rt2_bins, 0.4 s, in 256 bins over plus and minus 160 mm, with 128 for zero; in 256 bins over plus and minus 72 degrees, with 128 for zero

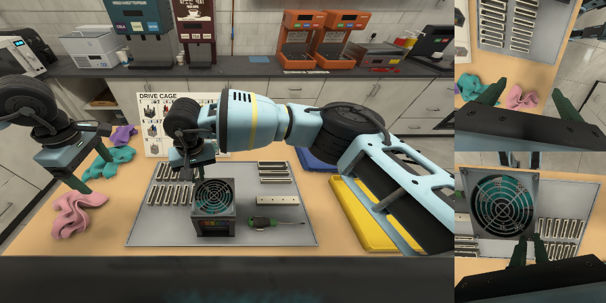R 392 91 189, 0 0 -100, -29 96 0, 15. L 366 347 244, 0 1 -100, -100 1 0, 93. Base. Head 0 46. Camera 115 0 587, 69 0 -72, 0 -100 0

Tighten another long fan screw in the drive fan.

0 128 128 128 128 127 216 219 128 128 128 128 128 128 39 128 128 128 128 128
